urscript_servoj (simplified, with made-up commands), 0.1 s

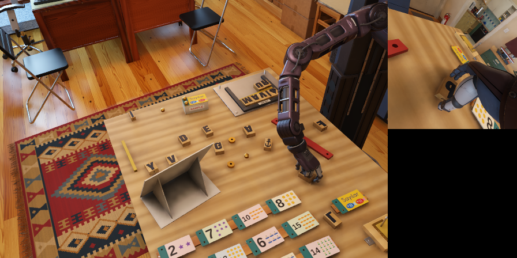R joints 31 76 -62 63 136 -43 -82, 411 -479 24, 0 0 -100, 80 60 0, 63, tips 13 1 105, 20 77 105, 5 77 105, -9 34 55, -18 32 50. Torso joints 769. Base. Camera 1104 -927 1005, -72 6 -70, 14 99 -7
servoj([0.5473, 1.3182, -1.0755, 1.1066, 2.3713, -0.7525, -1.4338])
rq_move(55)
set_thumb([0.013, 0.001, 0.105])
set_index([0.020, 0.077, 0.105])
set_middle([0.005, 0.077, 0.105])
set_ring([-0.009, 0.034, 0.055])
set_little([-0.018, 0.032, 0.050])
set_torso([0.769])
set_base([0.000, 0.000, 0.0000])

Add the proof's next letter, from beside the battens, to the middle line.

servoj([0.5466, 1.3270, -1.0767, 1.1243, 2.3682, -0.7457, -1.4235])
set_middle([0.005, 0.078, 0.105])
set_little([-0.018, 0.033, 0.050])
set_base([0.000, 0.000, -0.0004])
